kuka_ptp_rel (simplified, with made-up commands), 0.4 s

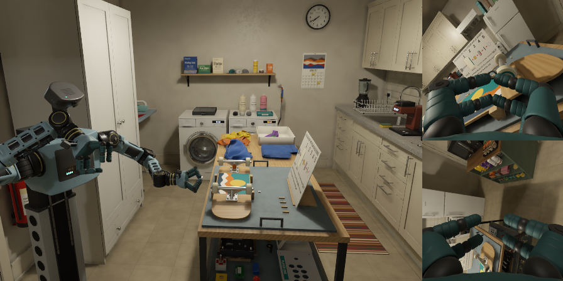R joints 111 59 -74 115 -109 87 33, 541 -228 392, 79 0 -61, -57 -36 -74, 30, tips 19 -23 109, 19 23 109, -19 23 109, -19 -23 109. L joints 12 57 -35 118 -38 -65 140, 572 356 142, 92 39 0, 29 -69 -67, 3, tips 19 9 109, 19 -10 109, -19 -5 107, -19 6 107. Torso joints 690. Base. Camera 1278 -896 738, -45 85 -26, 89 46 -1

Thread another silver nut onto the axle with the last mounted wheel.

R: PTP_REL {A1 -0.03, A2 0.07, A3 -0.01, A4 0.11, A5 -0.02, A6 -0.03, A7 0.05}
R: GRIP(30.3)
L: PTP_REL {A1 1.15, A2 -3.70, A3 -2.29, A4 -7.73, A5 -4.86, A6 3.38, A7 4.15}
L: GRIP(0.0)
